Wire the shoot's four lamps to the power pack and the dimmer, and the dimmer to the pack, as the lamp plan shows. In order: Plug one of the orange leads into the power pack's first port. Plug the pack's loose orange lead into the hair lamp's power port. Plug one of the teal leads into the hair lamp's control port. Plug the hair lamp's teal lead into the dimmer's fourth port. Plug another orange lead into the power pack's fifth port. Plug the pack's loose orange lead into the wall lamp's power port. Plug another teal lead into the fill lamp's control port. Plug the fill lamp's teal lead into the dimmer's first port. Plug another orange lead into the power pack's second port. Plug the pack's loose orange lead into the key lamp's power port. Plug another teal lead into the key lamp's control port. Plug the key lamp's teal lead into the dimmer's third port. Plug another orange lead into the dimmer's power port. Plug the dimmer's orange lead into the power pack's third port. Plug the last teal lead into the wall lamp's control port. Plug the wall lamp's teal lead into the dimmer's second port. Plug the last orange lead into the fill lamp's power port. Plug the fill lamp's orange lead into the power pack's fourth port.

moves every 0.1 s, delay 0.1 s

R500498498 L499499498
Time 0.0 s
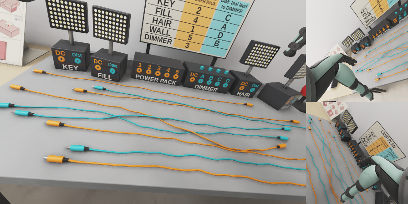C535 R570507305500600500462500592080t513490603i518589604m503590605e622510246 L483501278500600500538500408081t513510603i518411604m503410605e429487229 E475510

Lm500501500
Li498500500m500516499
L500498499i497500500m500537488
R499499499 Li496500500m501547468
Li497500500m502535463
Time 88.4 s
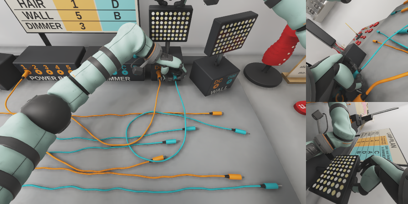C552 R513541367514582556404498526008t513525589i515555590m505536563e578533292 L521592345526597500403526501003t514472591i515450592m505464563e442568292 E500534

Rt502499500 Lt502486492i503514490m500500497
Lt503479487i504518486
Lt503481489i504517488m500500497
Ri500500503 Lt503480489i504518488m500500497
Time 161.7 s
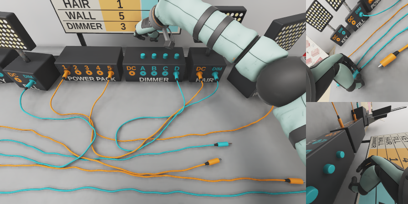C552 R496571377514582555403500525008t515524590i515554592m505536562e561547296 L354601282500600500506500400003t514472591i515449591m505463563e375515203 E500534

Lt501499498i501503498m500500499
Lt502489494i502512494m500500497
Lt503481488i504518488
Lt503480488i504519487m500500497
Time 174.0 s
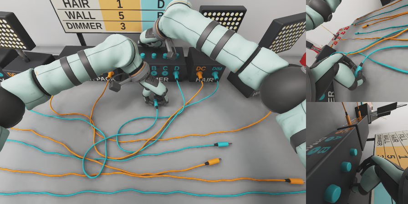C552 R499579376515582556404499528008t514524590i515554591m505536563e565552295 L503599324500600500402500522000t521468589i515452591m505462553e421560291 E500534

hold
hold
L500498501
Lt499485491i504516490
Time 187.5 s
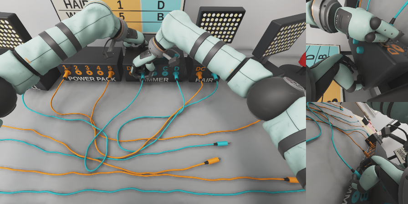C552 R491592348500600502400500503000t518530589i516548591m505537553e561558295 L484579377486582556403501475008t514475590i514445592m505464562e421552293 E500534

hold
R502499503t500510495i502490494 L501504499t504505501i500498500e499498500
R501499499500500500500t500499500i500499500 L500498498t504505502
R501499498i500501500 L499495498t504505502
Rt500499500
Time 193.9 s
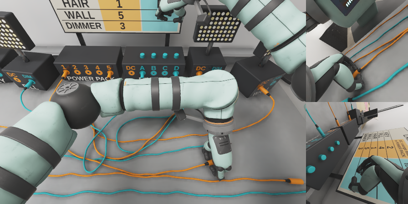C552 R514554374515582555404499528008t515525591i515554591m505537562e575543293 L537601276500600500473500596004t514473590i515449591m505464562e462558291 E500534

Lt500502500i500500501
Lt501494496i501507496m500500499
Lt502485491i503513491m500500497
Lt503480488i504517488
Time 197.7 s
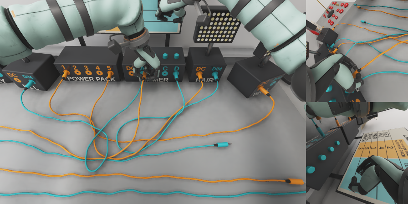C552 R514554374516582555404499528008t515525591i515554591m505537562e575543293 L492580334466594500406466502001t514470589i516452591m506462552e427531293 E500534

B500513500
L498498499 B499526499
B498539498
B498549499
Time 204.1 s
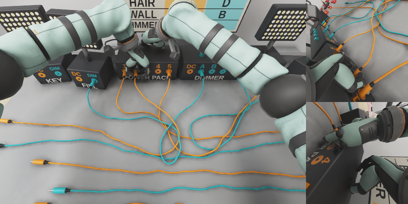C552 R501578374515582555404499527014t517520591i514557592m505537562e567555294 L484592349466594502406466500004t519473589i516451591m506462552e431540294 E500534

Rt497503499 L500498498i500498500
R501497498 L500497498t500500501
R501493497 L503490496i500499500m500500501
R500488496 L505482491t498500501i500498501m500501504
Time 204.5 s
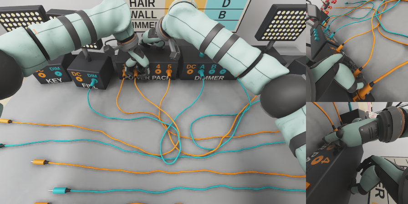C552 R501578374515582555404499527012t515522591i514556592m505537562e567555294 L484591349466594502406466500008t519475589i516448590m506462552e431540294 E500534

R500484494 L502476479t497500501i499498501m500500505
R500481493500499500500 L498474468500497500500m500500505e477480493
R500476492500498500500 L494479462502485497500t498501500m500500505
R500470492500498500500t500502500i500498500 L491487460504474494500t498502500i499498500m500501504
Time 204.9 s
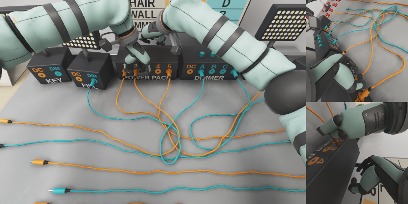C552 R501572372515582556404499527012t514522591i515556592m505537562e568552294 L485582341465594502406466498008t516475590i515446591m506462557e424533292 E500534

R500466491500497500500t500501499i500497499 L491494465504468493500m500501503
R501465491500496500500t501508497i502491496m500500498 L493500471504465492500m500501502
R501464491500496500500t500500499i500499500m500499500 L494501473505464492500
R501463491500496500500t501505498i501495498m500500499 L494501473505465492500
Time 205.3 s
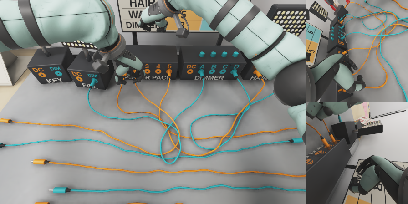C552 R501558369512582556403499522007t514525590i515552591m505537562e569545294 L482579326476597496415477453010t514477590i514444591m506463562e407525284 E500534

R502463490499497500500t500498502i499504502m500500501 L494501473505465492500
R502465490499497500500 L495501473505465493500
R501469492500497500500 L495501474505466493500
R501474493500497500500 L495501476505467493500
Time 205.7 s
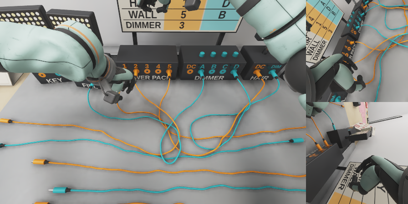C552 R501542365509582556401499517006t515526590i515553591m506537562e569537294 L479580315490599496450491414010t514477590i514444591m506464562e401519278 E500534

R501480494t500499500 L496501481504474494500
R501485496500498500500 L498500487502482496500
R501492498 L499499493501491499500
R500497498 L501499497500497500500
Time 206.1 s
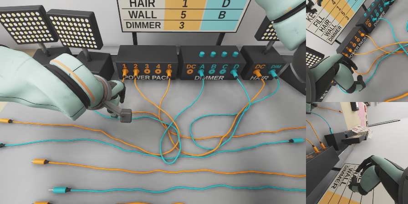C552 R501533363507582557401500513008t515525591i515554592m506537562e567532294 L478581307500600500486500401010t514477590i514444591m506464562e403515278 E500534

hold
L500499499
hold
hold
L501499498
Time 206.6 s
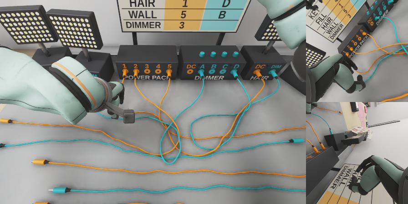C552 R501533363507582557401500513008t515525591i515554592m506537562e567531294 L478581306500600500489500401010t514477590i514444591m506464562e403514278 E500534

R502499499
hold
L501499499
R500498498
hold
B500503500
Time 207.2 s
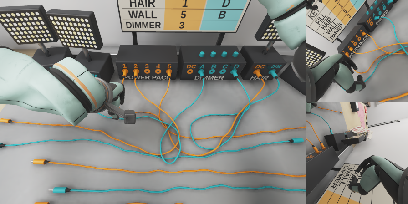C552 R502533363507582557401499513008t515525591i515554592m506537562e567531294 L478582306500600500489500401010t514477590i514444591m506464562e404514278 E500534

B500510500
B500519500
B501529500
B501539500
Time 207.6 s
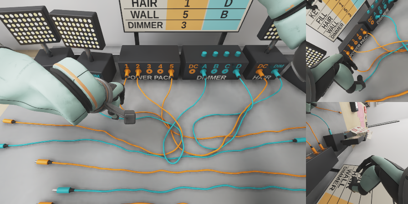C552 R501533363506582557401499513008t515525591i515554592m506537562e566531294 L477581306500600500489500401010t514477590i514444591m506464562e402514278 E500534

R496499499 B500547500
B501554500
B501559500
B501563500
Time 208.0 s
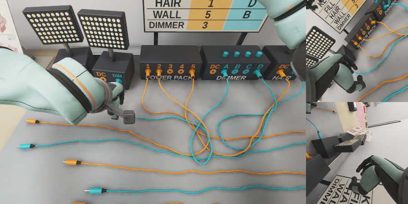C552 R501533363507582557401499513008t515525591i515554592m506537562e567531294 L477581306500600500489500401010t514477590i514444591m506464562e403514278 E500534

B501566501
B501566501
B501565500
B501563500
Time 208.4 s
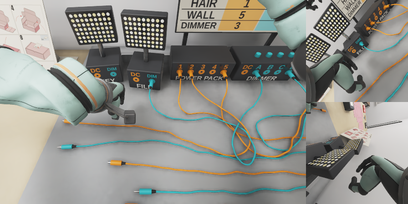C552 R502533363507582557401500513008t515525591i515554592m506537562e568531294 L478582306500600500489500401010t514477590i514444591m506464562e404514278 E500534

B501558500
B501552500
B501545500
B500537500
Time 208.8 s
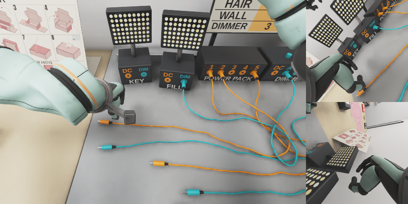C552 R502533363507582557401500513008t515525591i515554592m506537562e568531294 L478582306500600500489500401010t514477590i514444591m506464562e405514278 E500534

B500528500
B500518500
B500508500
hold
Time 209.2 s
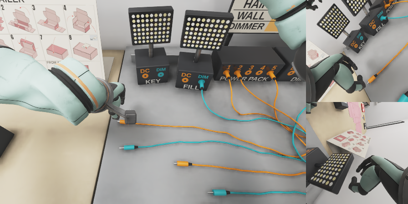C552 R502533363507582557401500513008t515525591i515554592m506537562e569531294 L479582306500600500489500401010t514477590i514444591m506464562e406514278 E500534

hold
hold
hold
L501508498
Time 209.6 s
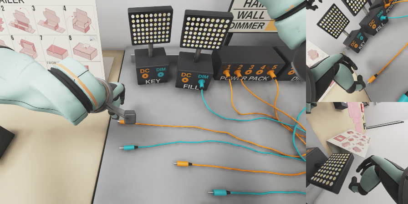C552 R501533363507582557401499513008t515525591i515554592m506537562e567531294 L478582306500600500489500401010t514477590i514444591m506464562e403514278 E500534

L505519498500501500500
R502499499 L507527499
L507530499500501500500
L504527498
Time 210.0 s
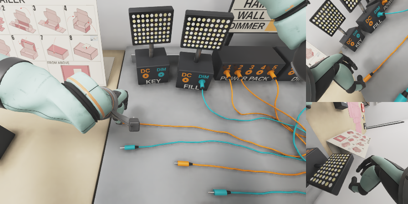C552 R502533363507582557401500513008t515525591i515554592m506537562e567531294 L480589306500600500488500401010t514477590i514444591m506464562e406519282 E500534

L502522498
L501516498
L500510499
L500504499
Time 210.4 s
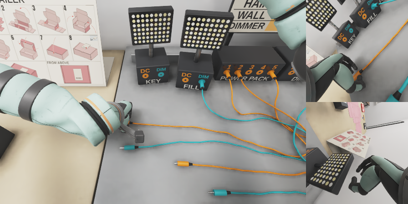C552 R502533363507582557401500513008t515525591i515554592m506537562e567531294 L481600306500600500487500401010t514477590i514444591m506464562e409527285 E500534

hold
hold
L500500499t500498500i500502501
Lt500495500i500504501
hold
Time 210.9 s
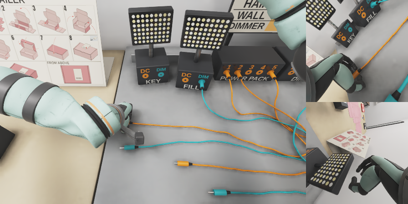C552 R502533363507582557401500513008t515525591i515554592m506537562e567531294 L481601306500600500487500401010t514476590i515445591m506464562e409528286 E500534

Li500504501
Li500504501
Li500504501
Lt501499499i501503499
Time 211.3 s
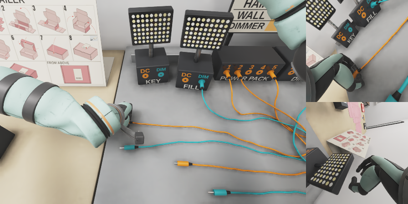C552 R502533363507582557401500513008t515525591i515554592m506537562e567531294 L481601306500600500487500401003t514472590i515449591m506464562e409528286 E500534

Lt502490494i502510494m500500498
Lt503482489i504516489m500500497
Lt503481488i504516488
Lt503480489i504518489m500500497
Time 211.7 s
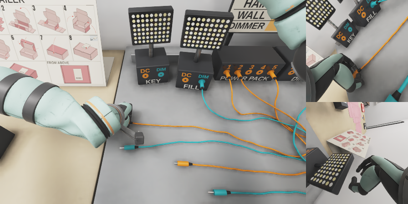C552 R502533363507582557401500513008t515525591i515554592m506537562e567531294 L481601306500600500487500401000t515471589i516452590m506464560e409528286 E500534

hold
Lm500500497
Li504518488
hold
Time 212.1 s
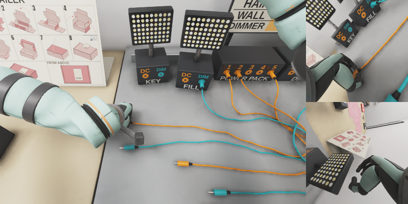C552 R502533363507582557401500513008t515525591i515554592m506537562e567531294 L481601306500600500487500401000t515470589i515452590m506464557e409528286 E500534

L500499499m500500498
R499499499 L500494499
R498500499 L500486499500501500500
R497501499 L500475499m500499498
R497501498 L501466502500504500500
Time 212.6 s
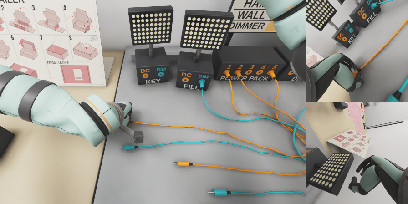C552 R501533363507582557401500513008t515525591i515554592m506537562e567531294 L480599306500600500487500401000t515470589i516452590m506464555e408526285 E500534

R498502498 L506463510500514500500
R498503499 L511467518500524500500
R498505500 L514479523501531500500
R498506500500501499500 L516490525501534500500
